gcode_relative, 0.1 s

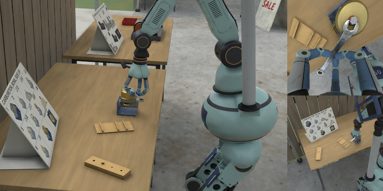R 368 75 120, 5 2 -100, -90 -44 -5, 7, tips 0 -19 133, 6 5 133, -7 5 133. Base. Camera 198 1832 852, 7 -92 -38, -99 -9 4

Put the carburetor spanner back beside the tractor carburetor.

G91 G1 X-2.1 Y2.2 Z7.3 A0.0 B0.0 C0.0 S0.0
